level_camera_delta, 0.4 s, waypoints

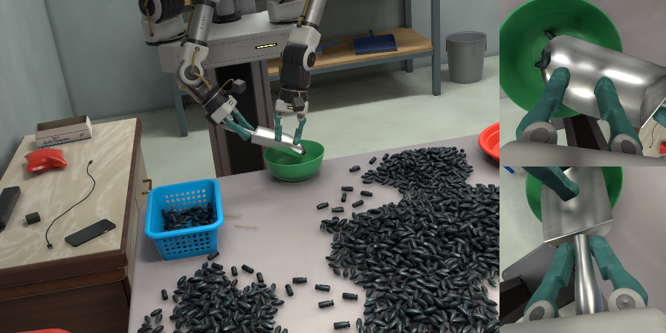R -86 596 1495, 60 79 -12, -23 2 -97, 15. L 12 617 1480, -24 96 -16, -96 -21 20, 27. Camera 717, -5 42 91, 99 13 0

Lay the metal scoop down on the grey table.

R500500500500500500485 L517454501498497499505
